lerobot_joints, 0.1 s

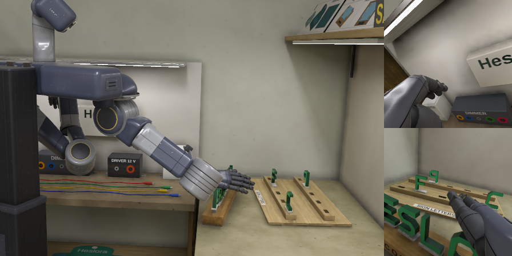R joints 85 59 -114 108 -9 -68 125, 499 -390 937, 57 0 -82, 39 -88 27, 30, tips 56 104 74, 27 144 96, 4 154 102, -18 145 97, -40 123 85. L joints -77 62 47 132 -95 -81 11, 387 229 1182, 34 20 -92, -53 -77 -36, 96, tips 15 12 123, 21 -106 124, 4 -106 125, -13 -107 122, -28 -104 102. Torso joints 635. Base. Camera -951 -915 1462, 89 41 -19, 42 -91 3
{"right_j1.pos": 85.0, "right_j2.pos": 59.2, "right_j3.pos": -114.0, "right_j4.pos": 108.2, "right_j5.pos": -9.4, "right_j6.pos": -68.2, "right_j7.pos": 125.0, "right_grip.pos": 31, "right_thumb_x.pos": 55.8, "right_thumb_y.pos": 103.8, "right_thumb_z.pos": 74.3, "right_index_x.pos": 27.0, "right_index_y.pos": 143.7, "right_index_z.pos": 96.5, "right_middle_x.pos": 4.3, "right_middle_y.pos": 153.6, "right_middle_z.pos": 101.6, "right_ring_x.pos": -17.6, "right_ring_y.pos": 145.0, "right_ring_z.pos": 97.1, "right_little_x.pos": -39.7, "right_little_y.pos": 122.8, "right_little_z.pos": 84.9, "left_j1.pos": -76.6, "left_j2.pos": 61.8, "left_j3.pos": 46.7, "left_j4.pos": 132.3, "left_j5.pos": -95.0, "left_j6.pos": -81.2, "left_j7.pos": 10.6, "left_grip.pos": 100, "left_thumb_x.pos": 15.0, "left_thumb_y.pos": 12.0, "left_thumb_z.pos": 123.1, "left_index_x.pos": 21.1, "left_index_y.pos": -105.6, "left_index_z.pos": 124.2, "left_middle_x.pos": 4.0, "left_middle_y.pos": -106.2, "left_middle_z.pos": 125.3, "left_ring_x.pos": -12.6, "left_ring_y.pos": -106.9, "left_ring_z.pos": 121.5, "left_little_x.pos": -28.1, "left_little_y.pos": -104.4, "left_little_z.pos": 102.2, "t1.pos": 634.9, "forward.pos": 0.0, "left.pos": 0.0, "turn_left.pos": 0.0}

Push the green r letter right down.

{"right_j1.pos": 85.1, "right_j2.pos": 57.0, "right_j3.pos": -116.0, "right_j4.pos": 104.6, "right_j5.pos": -12.6, "right_j6.pos": -65.5, "right_j7.pos": 127.3, "right_grip.pos": 30, "right_thumb_x.pos": 56.0, "right_thumb_y.pos": 103.4, "right_thumb_z.pos": 74.7, "right_index_x.pos": 27.2, "right_index_y.pos": 143.2, "right_index_z.pos": 96.7, "right_middle_x.pos": 4.4, "right_middle_y.pos": 153.0, "right_middle_z.pos": 102.0, "right_ring_x.pos": -17.5, "right_ring_y.pos": 145.2, "right_ring_z.pos": 97.0, "right_little_x.pos": -39.7, "right_little_y.pos": 122.5, "right_little_z.pos": 85.1, "left_j1.pos": -76.7, "left_j2.pos": 61.7, "left_j3.pos": 46.7, "left_j4.pos": 131.7, "left_j5.pos": -95.2, "left_j6.pos": -81.3, "left_j7.pos": 11.2, "left_grip.pos": 100, "left_thumb_x.pos": 15.0, "left_thumb_y.pos": 11.9, "left_thumb_z.pos": 123.1, "left_index_x.pos": 21.1, "left_index_y.pos": -105.6, "left_index_z.pos": 124.2, "left_middle_x.pos": 3.9, "left_middle_y.pos": -106.2, "left_middle_z.pos": 125.3, "left_ring_x.pos": -12.6, "left_ring_y.pos": -106.9, "left_ring_z.pos": 121.5, "left_little_x.pos": -28.1, "left_little_y.pos": -104.4, "left_little_z.pos": 102.2, "t1.pos": 634.3, "forward.pos": 0.0, "left.pos": 0.0, "turn_left.pos": 0.0}
